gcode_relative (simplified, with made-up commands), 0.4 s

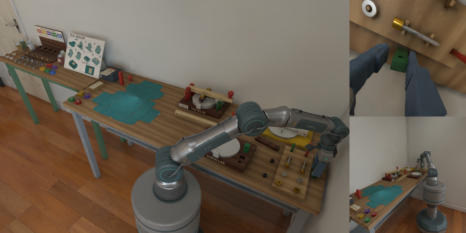R 502 -522 52, 1 0 -100, 96 29 1, 37. Base. Camera -508 -497 987, 60 50 -62, 63 -78 -2

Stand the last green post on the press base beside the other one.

G91 G1 X-0.2 Y0.0 Z0.4 A-0.1 B0.5 C0.0 S0.0
